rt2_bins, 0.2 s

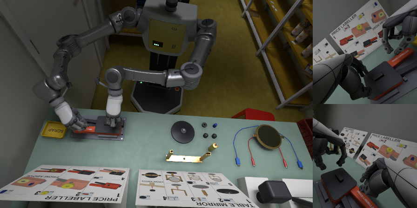R 730 -312 921, -7 42 -90, 83 53 19, 6, tips 17 39 134, 25 62 136, 6 62 135, -11 43 71. L 673 -182 929, 0 0 -100, -99 -14 0, 38, tips 14 -23 134, 25 -78 136, 7 -78 135, -11 -43 72. Base. Camera 1022 28 1731, -51 -1 -86, -16 98 8

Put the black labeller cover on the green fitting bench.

0 128 128 127 127 127 130 241 128 128 128 128 128 128 128 128 128 128 128 128 129 126 126 128 128 128 161 128 128 128 128 129 128 128 128 128 128 128 128 128 128 128
